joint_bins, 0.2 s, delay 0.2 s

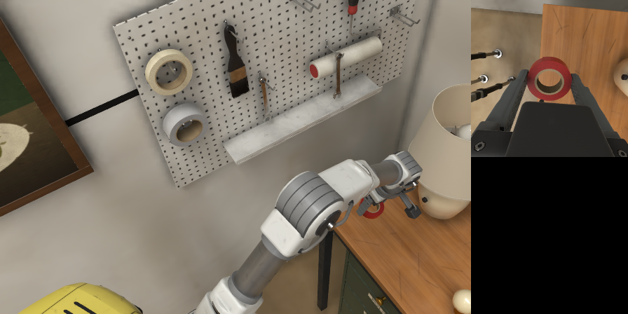R joints 89 37 10 91 13 50 -89, 156 -529 237, 27 -1 -96, -1 -100 0, 60. Torso joints 454. Camera -307 -15 1295, 59 -21 -77, -48 -87 -13

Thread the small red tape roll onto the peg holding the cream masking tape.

141 109 143 146 155 130 115 160 128
